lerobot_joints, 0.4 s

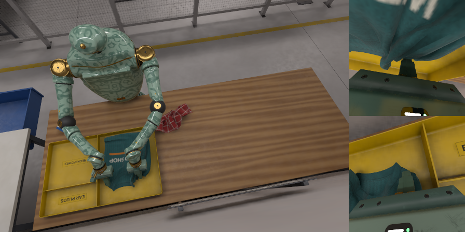R joints 67 14 -62 61 49 -72 -114, 708 -122 23, 60 2 -80, 1 -100 -2, 0. L joints 80 8 -87 52 69 -67 -107, 702 76 23, 52 -1 -86, 0 100 -2, 0. Torso joints 288. Base. Camera 852 290 1137, -42 5 -91, 18 98 -3
{"right_j1.pos": 66.7, "right_j2.pos": 13.6, "right_j3.pos": -62.3, "right_j4.pos": 60.6, "right_j5.pos": 48.8, "right_j6.pos": -71.7, "right_j7.pos": -114.2, "right_grip.pos": 0, "left_j1.pos": 80.4, "left_j2.pos": 7.9, "left_j3.pos": -87.3, "left_j4.pos": 51.5, "left_j5.pos": 68.6, "left_j6.pos": -67.3, "left_j7.pos": -106.8, "left_grip.pos": 0, "t1.pos": 287.9, "forward.pos": 0.0, "left.pos": 0.0, "turn_left.pos": 0.0}

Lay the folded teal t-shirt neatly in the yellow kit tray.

{"right_j1.pos": 66.7, "right_j2.pos": 13.5, "right_j3.pos": -62.3, "right_j4.pos": 60.1, "right_j5.pos": 48.8, "right_j6.pos": -71.4, "right_j7.pos": -114.5, "right_grip.pos": 3, "left_j1.pos": 81.6, "left_j2.pos": 9.1, "left_j3.pos": -86.5, "left_j4.pos": 53.5, "left_j5.pos": 69.9, "left_j6.pos": -69.5, "left_j7.pos": -106.3, "left_grip.pos": 14, "t1.pos": 287.8, "forward.pos": 0.1, "left.pos": 0.1, "turn_left.pos": 0.0}
